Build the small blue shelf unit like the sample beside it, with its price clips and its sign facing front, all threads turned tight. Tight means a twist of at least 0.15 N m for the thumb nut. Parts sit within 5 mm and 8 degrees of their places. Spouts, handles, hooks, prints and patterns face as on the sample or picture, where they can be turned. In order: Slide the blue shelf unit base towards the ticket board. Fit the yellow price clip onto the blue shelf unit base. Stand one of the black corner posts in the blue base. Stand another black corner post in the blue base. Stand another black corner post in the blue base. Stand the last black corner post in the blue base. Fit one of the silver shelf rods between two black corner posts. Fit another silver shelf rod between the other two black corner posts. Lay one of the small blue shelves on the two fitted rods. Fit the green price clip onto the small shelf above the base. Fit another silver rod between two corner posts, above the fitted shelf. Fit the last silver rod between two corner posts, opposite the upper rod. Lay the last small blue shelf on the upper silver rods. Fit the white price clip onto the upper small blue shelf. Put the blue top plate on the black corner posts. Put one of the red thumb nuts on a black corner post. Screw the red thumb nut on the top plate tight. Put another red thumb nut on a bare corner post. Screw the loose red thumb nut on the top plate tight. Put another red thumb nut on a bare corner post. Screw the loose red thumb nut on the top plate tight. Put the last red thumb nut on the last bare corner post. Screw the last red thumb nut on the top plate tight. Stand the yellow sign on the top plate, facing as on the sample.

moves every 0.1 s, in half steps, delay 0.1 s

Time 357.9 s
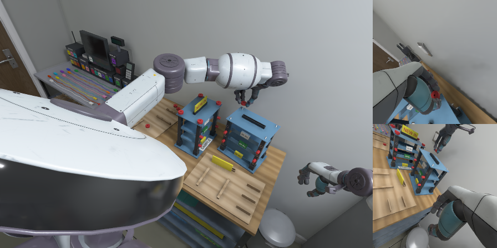C542 R635674356500600500497500600031t522532653i533584654m509583654e623595220 L589650465501600500560500420020t522464653i534424655m509423655e492591421

hold
L500506500493500496500
L500512502488500491500
L499514504486500488500
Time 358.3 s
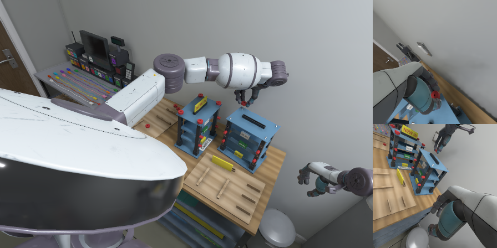C542 R635674356500600500497500600031t522532653i533584654m509583654e623595220 L589650465502600498560498420020t522464653i534424654m509423654e492591422

L499512504484500488500
L496510507479500485500
L494512507476500482500
L495510505484500488500t501489497
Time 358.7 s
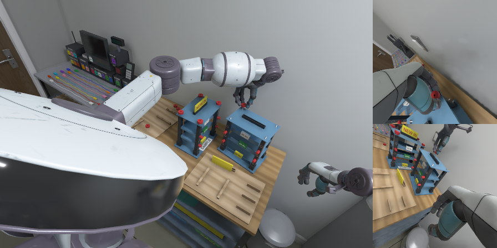C542 R635674356500600500497500600031t522532653i533584654m509583654e623595220 L589653465511598486559482421020t522464653i534424654m509423654e488594424

L497508503i499505499
L503508497
L506508493501500502500
L508500492510500509500i499506498
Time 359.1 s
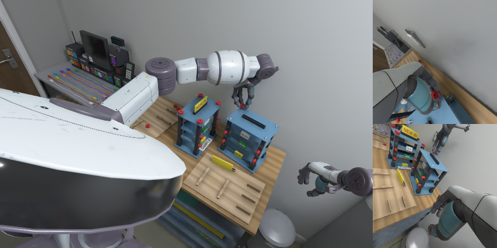C542 R635674356500600500497500600031t522532653i533584654m509583654e623595220 L588654466516596479558474423020t522464653i533424655m509423654e485597426

L506500491521500515500t501487497i499507498m500506498e527482484
L506500491528500519500t501486497
L506500493528500521500t501485496i499507498
L505504495517500514500m499507497
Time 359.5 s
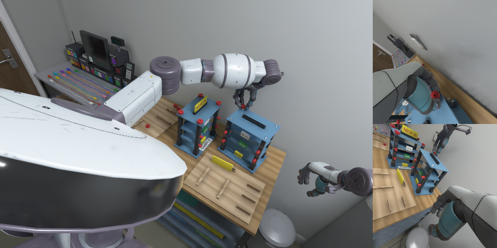C542 R635674356500600500497500600031t522532653i533584654m509583654e623595220 L589655465507599492560489421020t522464653i534424655m509423654e490594423

L502504500507500506500t501488497i499506498m499506498
Lt501489498
Lt501490497i499505498m500505498
Li499505499
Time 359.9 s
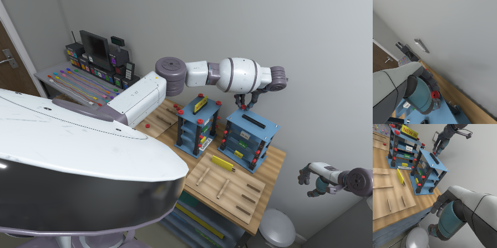C542 R635674356500600500497500600031t522532653i533584654m509583654e623595220 L590655464500600500560500420019t521464653i534425654m509423654e493594421

L500502500t501489497
hold
hold
hold
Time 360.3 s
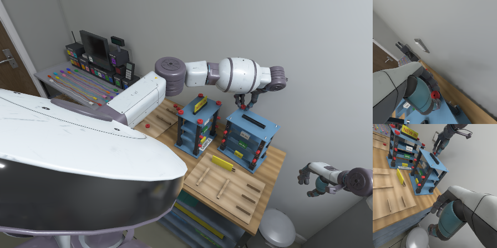C542 R635674356500600500497500600031t522532653i533584654m509583654e623595220 L589655464501600500560499420020t521464653i533425655m509423654e493594421

L500502500500520500500
L500502500500544500500
L498502501500568500500e423486537
L498502501498588500500t501487497i499506498m500505498
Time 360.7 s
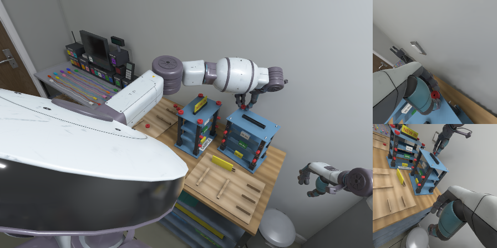C542 R635674356500600500497500600031t522532653i533584654m509583654e623595220 L590655464500600500547500412020t521464653i533425655m509423654e489593424

L498502501499598498500t501486497m500506498e397488543
L498502501499600498500t502485497i499507498
L498502500499600498500t502485496
L500502500499598498500e411516526
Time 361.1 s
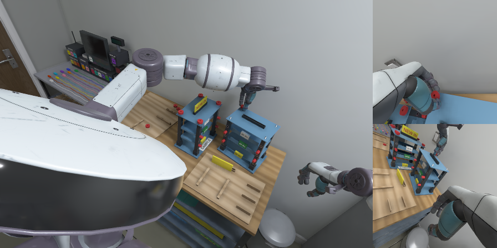C542 R635674356500600501497499600031t522532653i533584654m509583654e623595220 L589655464500600500482500402019t521464653i533425655m509423654e469591432

L500502502499592498500e428508518
L500502502499584498500e446506512
L498502501497578497500
L500502502497574497500
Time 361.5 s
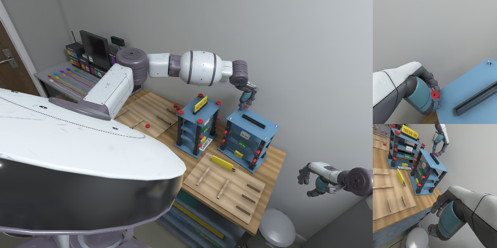C542 R635674356500600500497500600031t522532653i533584654m509583654e623595220 L589655464500600500424500435019t522464653i534425655m509423654e455593436

L501502504499570498500
L499502504498568500500e506532501
L500502502498568500500
L502502500498570500500e537568492
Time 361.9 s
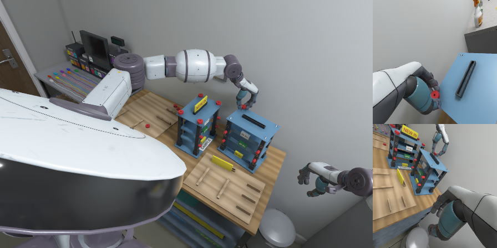C542 R635674356500600500497500600031t522532653i533584654m509583654e623595220 L589655465500600500402500481019t522463653i534424655m509423654e453599437

L504500501498576500500e561590484
L501502502498576500500e580576476
L500502500498552500500
hold
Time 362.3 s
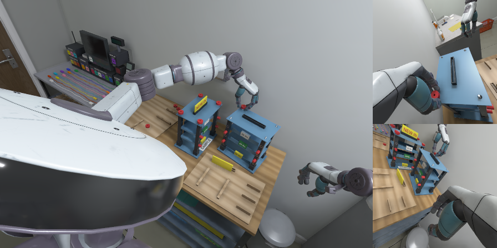C542 R635674356500600500497500600031t522532653i533584654m509583654e623595220 L589655465501600500406501534019t522463653i534424655m509423654e464614434

Lt500486496m499507497
Lt499491498i499506498m499505498
hold
hold
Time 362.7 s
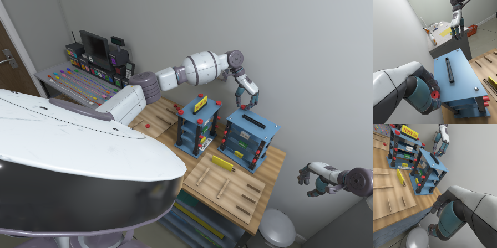C542 R635674356500600500497500600031t522532653i533584654m509583654e623595220 L589655465501600499409501542019t522464653i534424655m509423654e467615433

L502502500i499505498
Lt500492498i499504499m500504499
L500500500t500497500i500501500m500501500
Lt500501500i500500501m500499500
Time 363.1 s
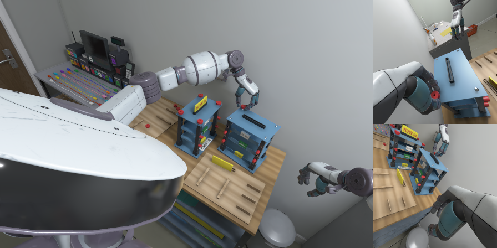C542 R635674356500600500497500600031t522532653i533584654m509583654e623595220 L589655465501600499409501542020t521464653i533424655m509423654e467615433

L501498502i500499500
L501496502t500501500m500499500
L500496500i500499500m500499500
L500496500500498500500t500502500i500497500m500497500
L500498500500482500500t500506500i500492500m500494500
